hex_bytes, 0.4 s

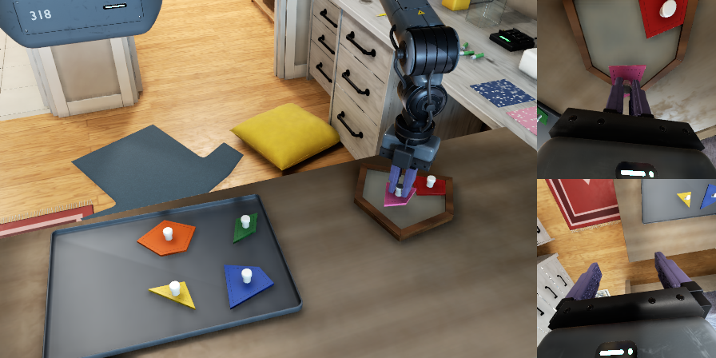R -422 277 372, 0 100 0, 94 0 33, 94. L 265 638 751, 0 100 0, 86 0 -51, 15. Base. Camera 717, 0 64 77, 100 -1 0

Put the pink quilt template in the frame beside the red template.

800800800800800800000A65AC78368057FB44CFED800800800
